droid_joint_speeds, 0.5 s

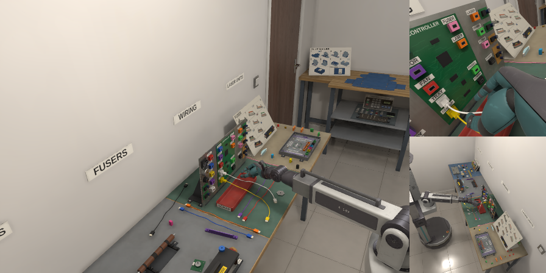R joints 29 86 74 1 -19 72, 734 -339 977, 86 19 -48, 20 -98 -2, 11, tips 15 27 122, 15 68 123, 6 36 87, -9 31 78, -18 32 70. Torso joints 601. Base. Camera 373 1015 1964, 34 -81 -47, -93 -35 -6

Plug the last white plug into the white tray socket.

[0.32, 0.02, 0.002, 1.50, -0.53, -1.95, 0.89, 0.000, 0.000, 0.000, 0.000, 0.000, 0.000, 0.000, 0.000, 0.000, 0.000, 0.000, 0.000, 0.000, 0.000, 0.000, 0.000, 0.000, 0.000, 0.000]
